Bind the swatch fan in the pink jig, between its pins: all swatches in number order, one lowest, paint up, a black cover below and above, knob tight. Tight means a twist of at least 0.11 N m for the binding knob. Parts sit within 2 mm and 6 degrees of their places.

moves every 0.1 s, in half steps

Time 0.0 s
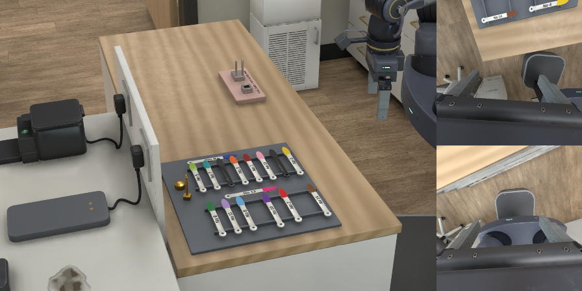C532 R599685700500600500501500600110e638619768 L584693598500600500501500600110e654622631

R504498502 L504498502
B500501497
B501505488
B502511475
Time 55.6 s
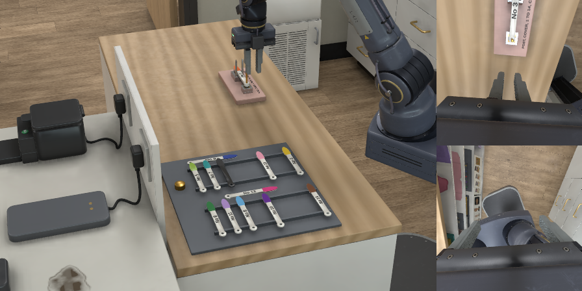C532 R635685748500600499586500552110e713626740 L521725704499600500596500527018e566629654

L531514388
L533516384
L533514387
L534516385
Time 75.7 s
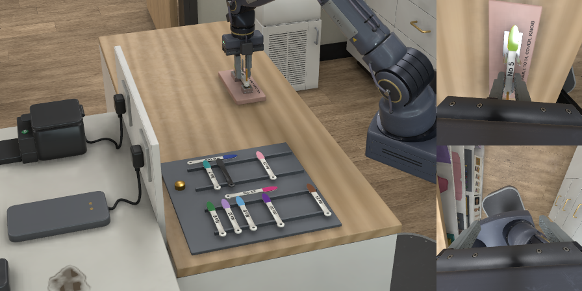C532 R635685748500600500586500552110e713626740 L514740730500600500596500528018e556642676

hold
hold
hold
L501476498
L502450496
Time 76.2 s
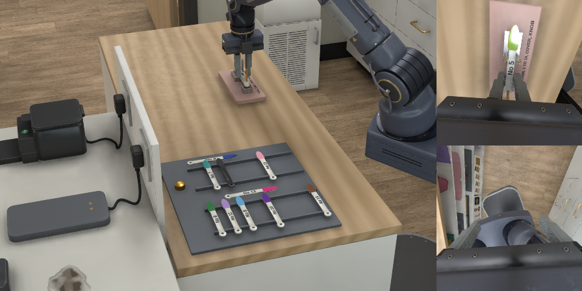C532 R635685748500600500586500552110e713626740 L514737730500600500596500528018e556642675

L500424487
L499420468
L494442434
L492472402
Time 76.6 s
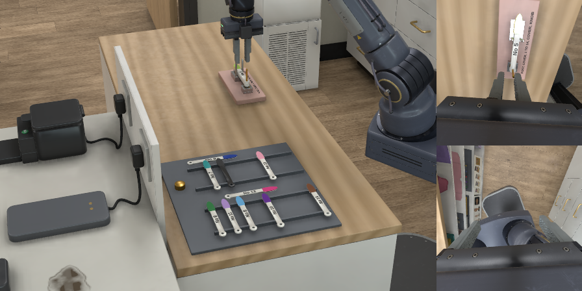C532 R635685748500600499586500552110e713626740 L514724723500600500596500528018e560635667

L490498387
L490504384
L492508388
L491508385
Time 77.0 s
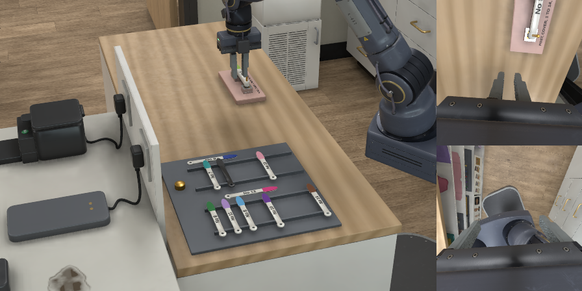C532 R635685748500600499586500552110e713626740 L511725698500600500596500528018e563631653

L491508385
L490508384
L492508388
L490508387
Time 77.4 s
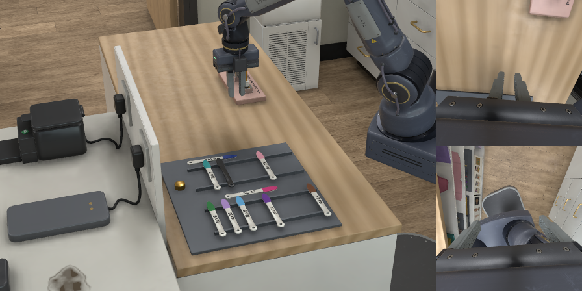C532 R635685748500600499586500552110e713626740 L509727674500600500596500528018e567628642

L491508390
L490508387
L492508388
L491508385
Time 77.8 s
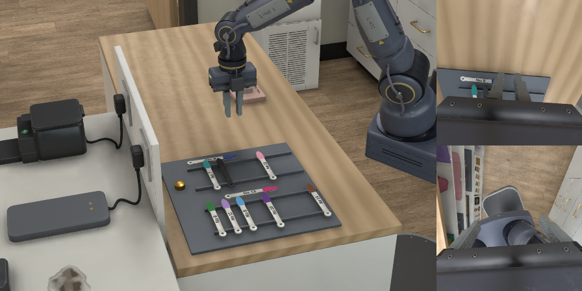C532 R635685748500600500586500552110e713626740 L506729652500600500596499528018e569627635

L490508387
L489508386
L491508390
L491508390
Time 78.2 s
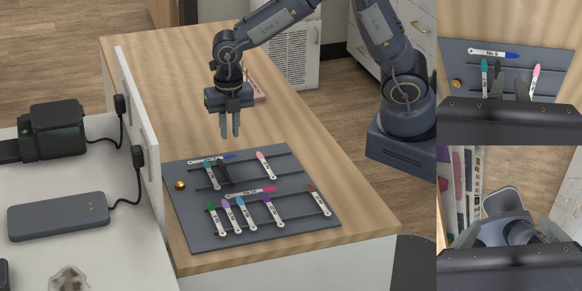C532 R635685748500600500586500552110e713626740 L504731628501600500596499528018e569629630

L492508388
L490508389
L491510390
L492510388
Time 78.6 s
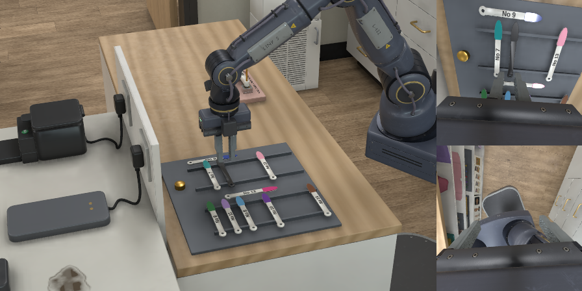C532 R635685748500600500586500552110e713626740 L501733605501600500596499528018e565632626

L491508385499500502500
L490508389
L492508388
L492510393
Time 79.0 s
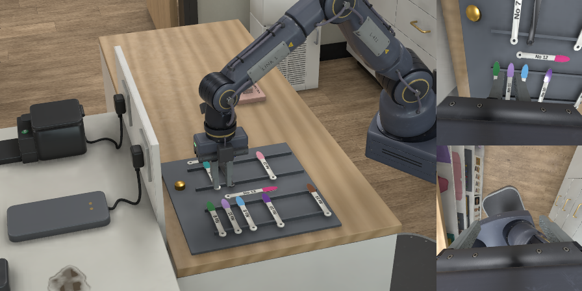C532 R635685748500600500586500552110e713626740 L499735582500600500596500527018e559639619

L492512393
L492518406
L495526435
L498532470
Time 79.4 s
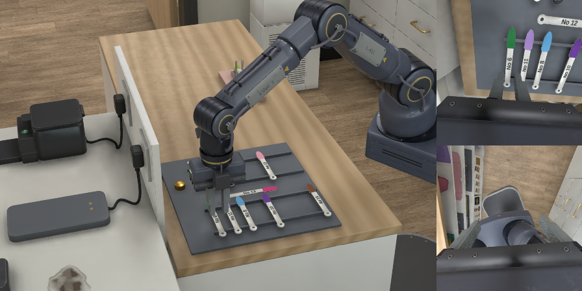C532 R635685748500600500586500552110e713626740 L497739566500600500596500527018e554649611

L500522491
hold
L502500501
hold
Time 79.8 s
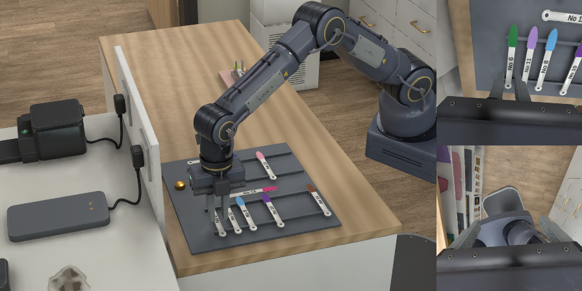C532 R635685748500600500586500552110e713626740 L497742565500600500596500528018e553651610

hold
hold
L503496504
hold
hold
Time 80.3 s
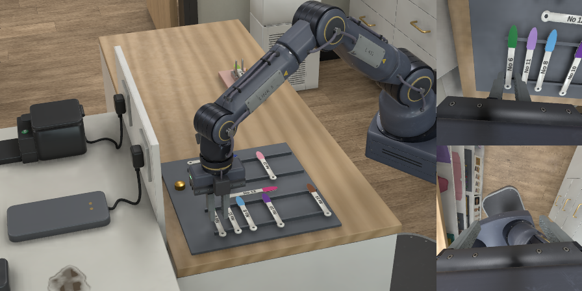C532 R635685748500600500586500552110e713626740 L497742565500600500596500528018e553651610

hold
L501510503
L501520503500502500500
L503526504
L504522502
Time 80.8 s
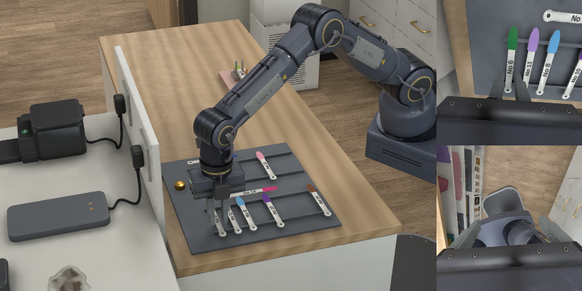C532 R635685748500600500586500552110e713626740 L497745565500600500596500527018e552652609

L502512501
hold
hold
L504498502500500500490
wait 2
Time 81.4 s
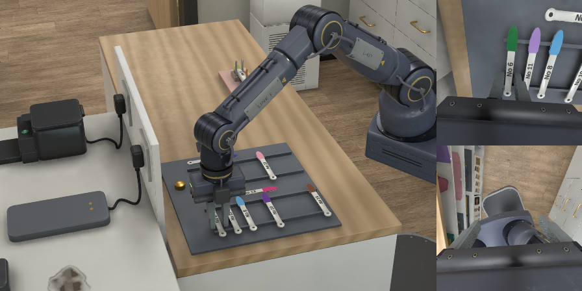C532 R635685748500600500586500552110e713626740 L497748566500600500596500527018e551653609

hold
hold
hold
hold
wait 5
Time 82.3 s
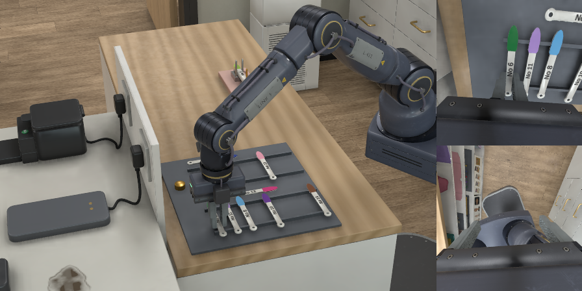C532 R635685748500600500586500552110e713626740 L497748566500600500596500527011e551653609

L503474504
L503452513
L505444543
L510456577
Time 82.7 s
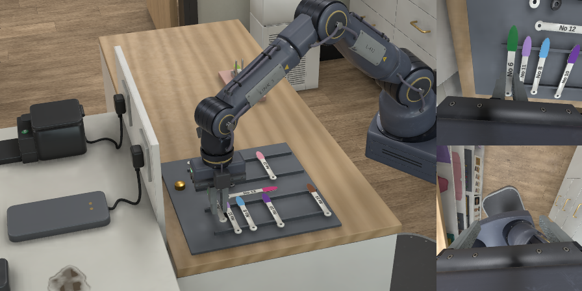C532 R635685748500600500586500552110e713626740 L498740571500600500596500527011e554648612

L512468603
L512480612
L512486612
L513486615
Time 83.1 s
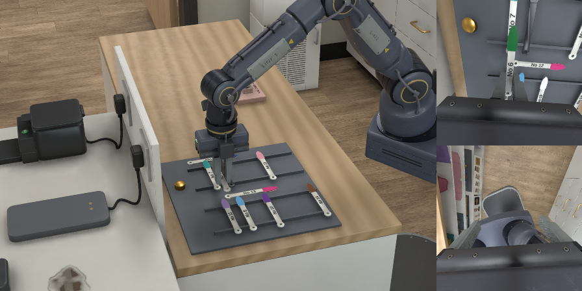C532 R635685748500600500586500552110e713626740 L500736594500600500596500527011e560638621

L513484615
L513486615
L513486615
L513486615
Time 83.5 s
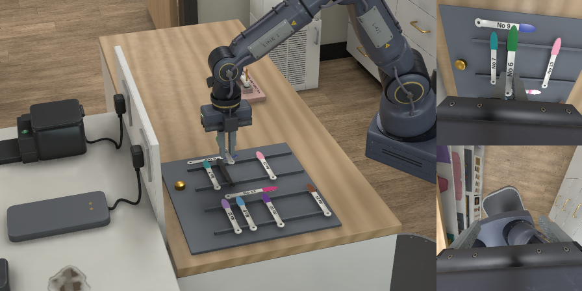C532 R635685748500600500586500552110e713626740 L502733617500600500596500527011e566631627

L514486613
L513486615
L512486616
L512486612
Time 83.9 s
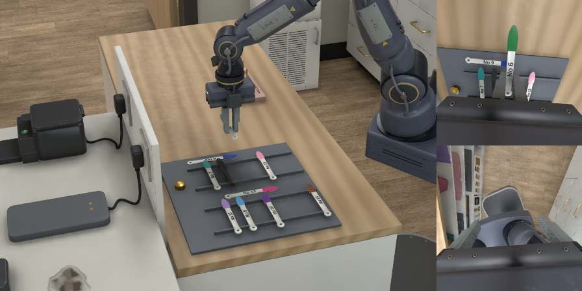C532 R635685748500600500586500552110e713626740 L505731640500600500596500527011e569628632

L512486612
L513488615
L513486615
L512486612
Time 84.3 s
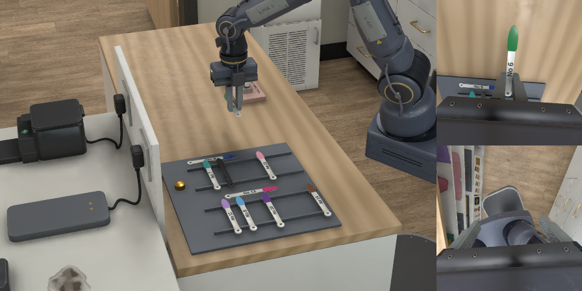C532 R635685748500600500586500552110e713626740 L507728664500600500596500527011e569628637

L511486614
L512488612500498500500
L513490615
L513492615
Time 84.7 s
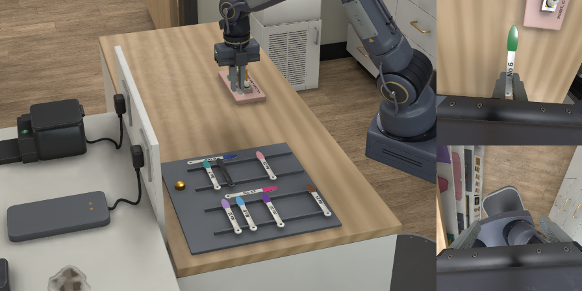C532 R635685748500600500586500552110e713626740 L510726687500600499596500528011e565629646

L512494612
L513494615
L512496612
L513498615
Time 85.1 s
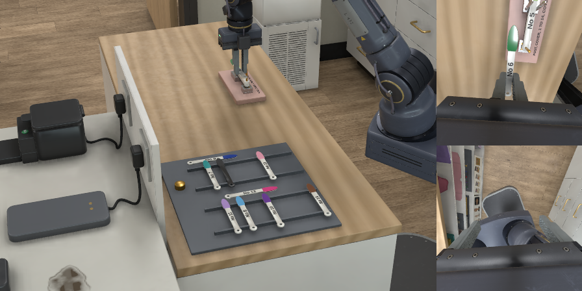C532 R635685748500600500586500552110e713626740 L512725708500600499596500528011e561632658

L512498607
L511500600
L508510572
L505518543
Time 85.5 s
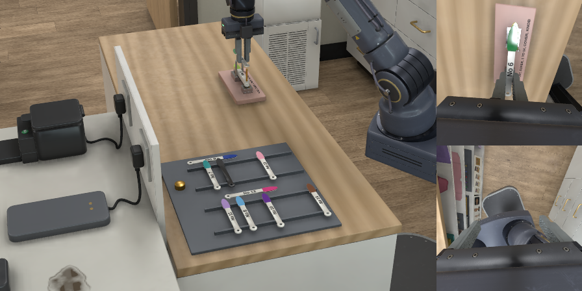C532 R635685749500600500586500552110e713626740 L514726728500600499596500528011e559638671

L502514517
hold
hold
L501498498
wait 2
L501500498
L500500496
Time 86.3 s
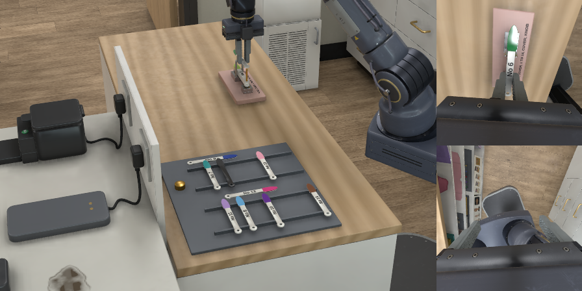C532 R635685748500600500586500552110e713626740 L514728730500600500596500528011e558639673

hold
hold
hold
L503502499
L502506501
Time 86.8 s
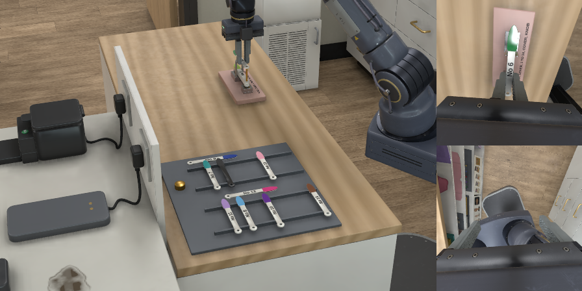C532 R635685748500600500586500552110e713626740 L514729730500600500596500528011e558639673

L502510501
L500514500
L501524498
L501534498
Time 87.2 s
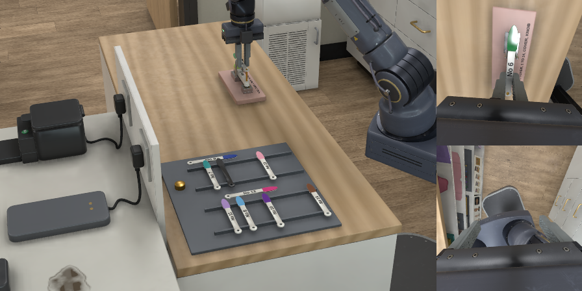C532 R635685748500600500586500552110e713626740 L514732730500600500596500528012e557640674

L501540498
L502536496502502501510
L502522496500502500507
L501506498500500500500
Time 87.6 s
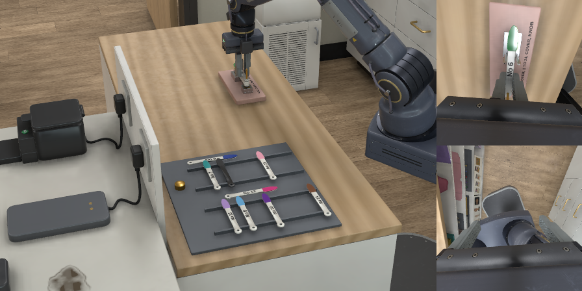C532 R635685748500600500586500552110e713626740 L514739730500600500596500527011e556642675

hold
L503500499
hold
hold
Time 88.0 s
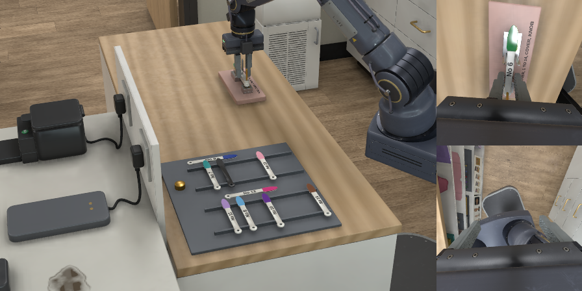C532 R635685748500600500586500552110e713626740 L514739730500600500596500527018e556642675

hold
L501474498
L500450496
L497428480
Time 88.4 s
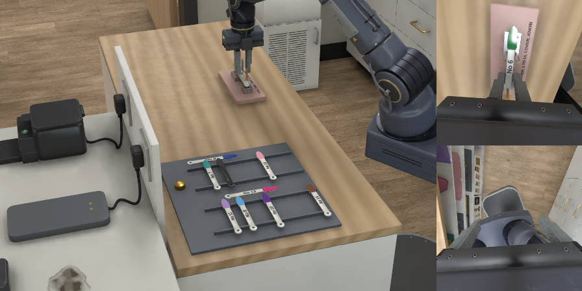C532 R635685748500600500586500552110e713626740 L514734730500600500596500527018e557641674

L495424457
L489446425
L487478399
L482502385
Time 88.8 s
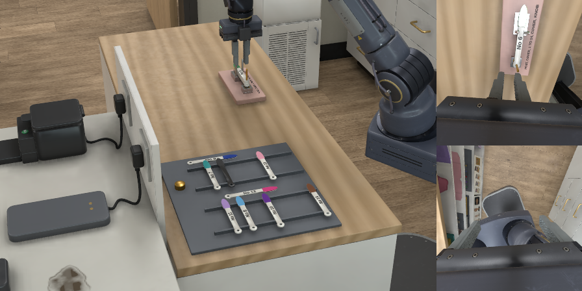C532 R635685748500600499586500552110e713626740 L512724717500600500596500527018e560634663

L482508383
L482512383
L483512384
L484512386
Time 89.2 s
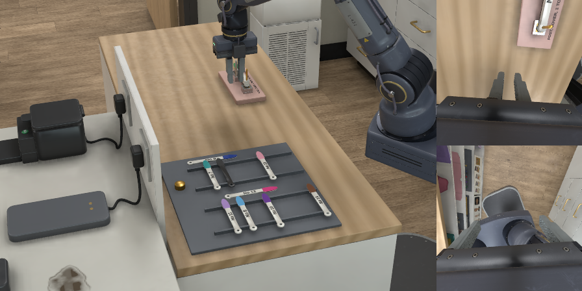C532 R635685748500600499586500552110e713626740 L508726696500600500596500527018e562631650

L484512386
L484512386
L483512388
L483512388
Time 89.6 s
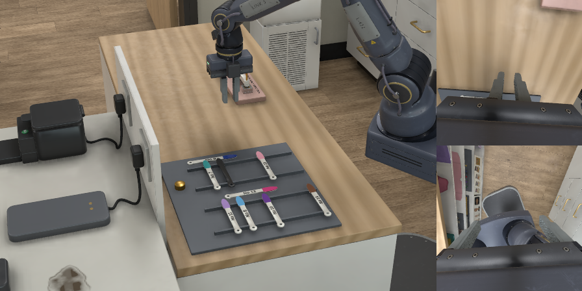C532 R635685748500600500586500552110e713626740 L504729670500600500596500527018e564630641

L482514385
L484512386
L485512384
L484512386
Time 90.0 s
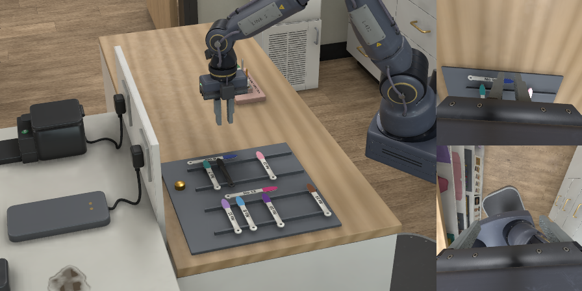C532 R635685748500600500586500552110e713626740 L500732647500600500596500527018e565630634

L482512385
L482514385
L484514386
L485516393
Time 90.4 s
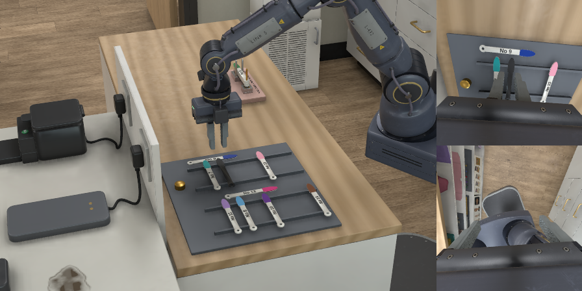C532 R635685748500600500586500552110e713626740 L496735623500600500596500527018e561634629

L487520403
L492530433
L497534467
L499524488
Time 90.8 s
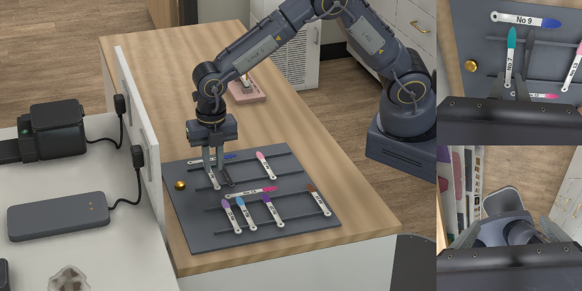C532 R635685748500600500586500552110e713626740 L494740609500600500596500527018e557639625

L501508498
hold
hold
hold
hold
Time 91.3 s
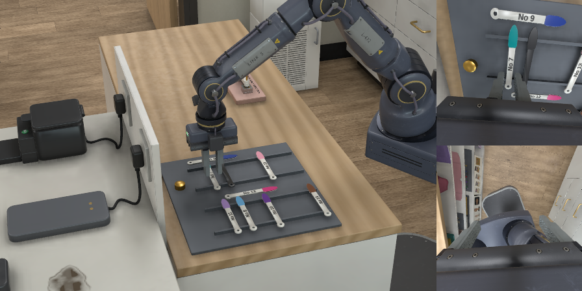C532 R635685748500600500586500552110e713626740 L494742608500600500596500527018e556639625

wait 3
L504510502502500501500
L504520502
L504526502
L502522501
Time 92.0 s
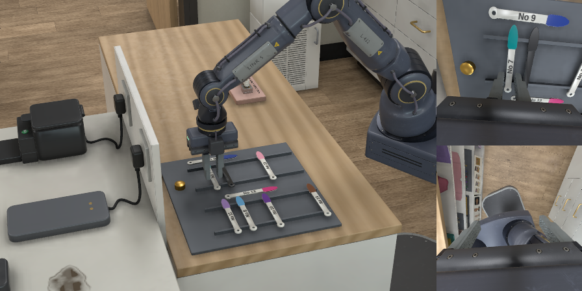C532 R635685748500600500586500552110e713626740 L494745609500600500596500527018e555641624

hold
hold
L502498501
L502498501500500500490
hold
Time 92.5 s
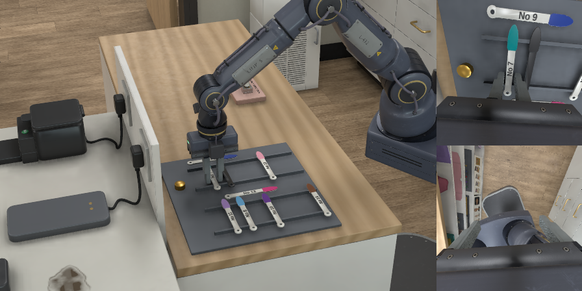C532 R635685748500600500586500552110e713626740 L494748609500600500596500527018e554641624

hold
hold
hold
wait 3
L503474504
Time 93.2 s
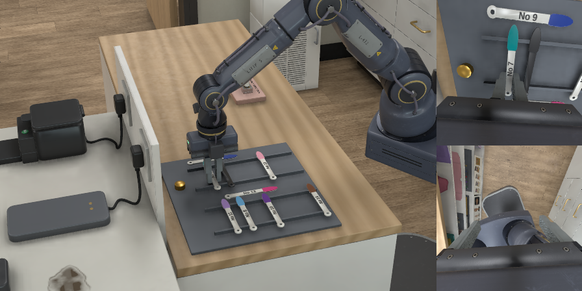C532 R635685748500600500586500552110e713626740 L494748609500600501596500527011e554641624

L504452513
L508442545
L515452580
L519464604
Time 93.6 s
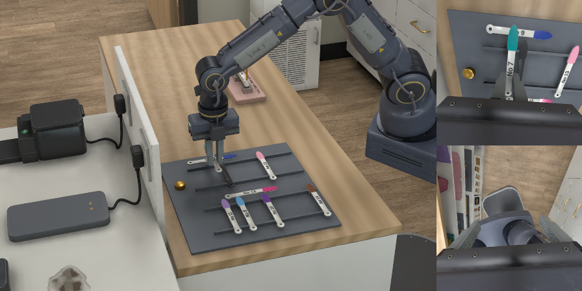C532 R635685748500600500586500552110e713626740 L495738617500600500596500527011e560636627

L520474614
L521480617
L520480614
L520478618
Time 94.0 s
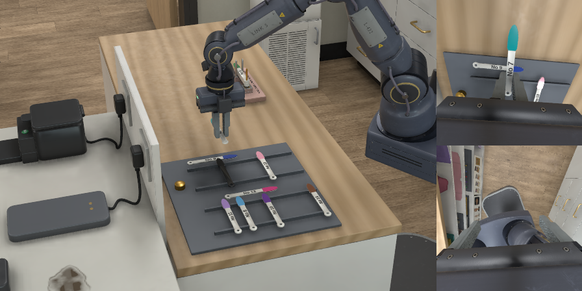C532 R635685748500600500586500552110e713626740 L499734638500600500596500527011e564631633

L521480617
L520480618500500500500
L520480614
L520480614
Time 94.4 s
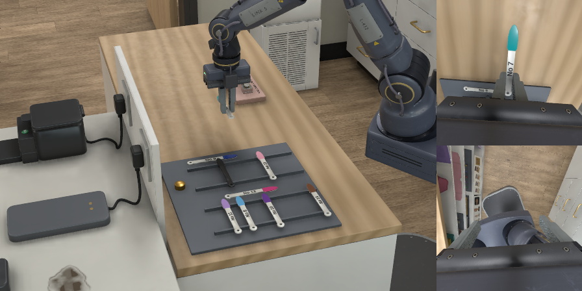C532 R635685748500600500586500552110e713626740 L503730664500600500596500527011e565630639

L521480617e496500547
L521482617
L521486617
L519488616
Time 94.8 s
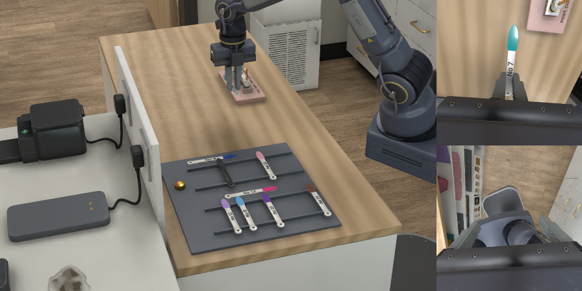C532 R635685748500600500586500552110e713626740 L507726688500600500596500527011e564630649

L521492617
L520494618
L521498617
L520498614
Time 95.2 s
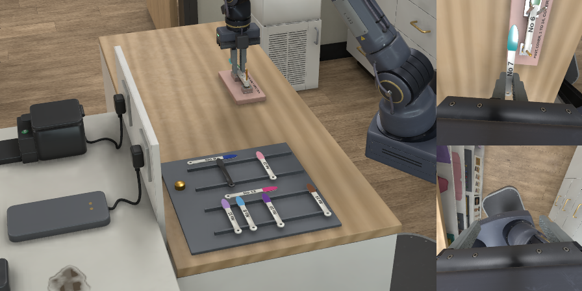C532 R635685748500600500586500552110e713626740 L511725712500600500596500527011e561633662

L519500604500500500500
L513510579
L509518548
L504514518
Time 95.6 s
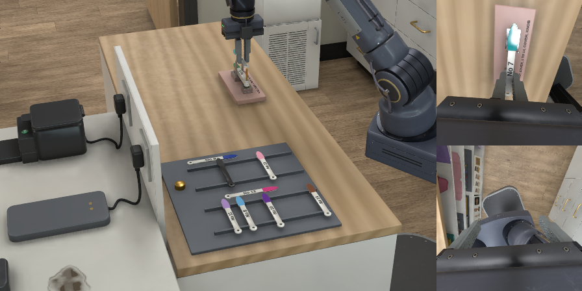C532 R635685749500600500586500552110e713626740 L514728729500600499596500527011e559638673

hold
hold
hold
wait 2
L499498497
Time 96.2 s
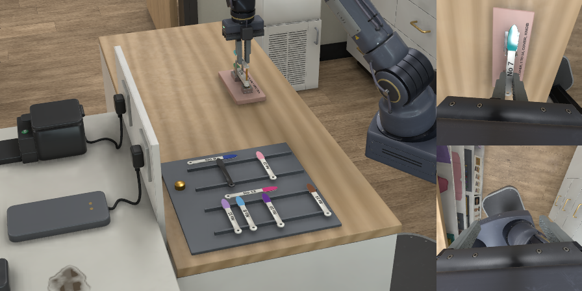C532 R635685748500600500586500552110e713626740 L514728730500600500596500527011e559639673

hold
hold
L502500496
hold
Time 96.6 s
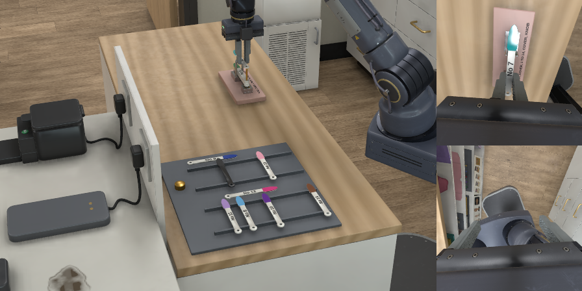C532 R635685748500600500586500552110e713626740 L514728730500600500596500527011e559639673

hold
L501502498
L502506501
L502510501
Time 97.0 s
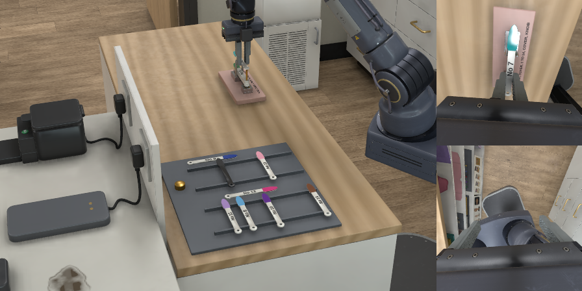C532 R635685748500600500586500552110e713626740 L514729730500600500596500527011e559639673

L500512500
L501522498
L501530498
L502538496
